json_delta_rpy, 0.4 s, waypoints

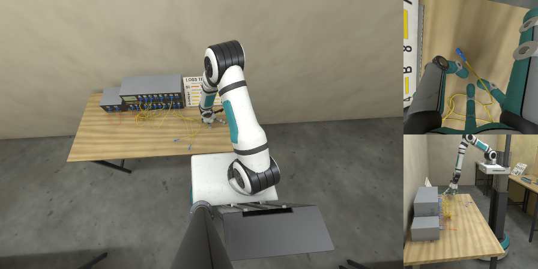R 528 74 48, 23 -20 -95, -72 62 -31, 24, tips 0 -20 133, 113 -37 129, 12 17 133, -11 15 133, -111 -36 131. Base. Camera 3 183 950, 41 -3 -91, -8 -100 0

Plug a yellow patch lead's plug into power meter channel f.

{"arm": {"position": {"x": -5.9, "y": -5.7, "z": -14.6}, "grip": 0.24, "thumb": {"thumb_x": 0.0, "thumb_y": -6.0, "thumb_z": 0.0}, "index": {"index_x": 0.1, "index_y": -0.1, "index_z": -0.2}, "middle": {"middle_x": 4.0, "middle_y": 5.0, "middle_z": 0.0}, "ring": {"ring_x": -4.0, "ring_y": 6.0, "ring_z": 0.0}, "little": {"little_x": -3.1, "little_y": -0.9, "little_z": -3.2}}, "base": {"forward": -0.1, "left": 0.1, "turn_left": 0.0}}
